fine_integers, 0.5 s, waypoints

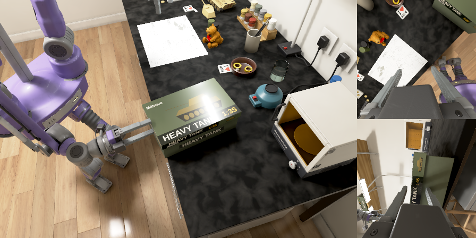R 492 12 845, 59 81 0, 0 0 -100, 50. L 327 427 1040, 0 0 -100, 0 -100 0, 80. Camera 834 -322 1501, -33 50 -80, 87 48 -5
49188,1168,84458,-15178,4889,-4951,4989,32726,42692,103986,-31404,0,29,8000

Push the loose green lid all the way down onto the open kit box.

48030,-470,85320,-15939,5185,-4751,6489,32701,42676,103974,-31403,-1,27,8000
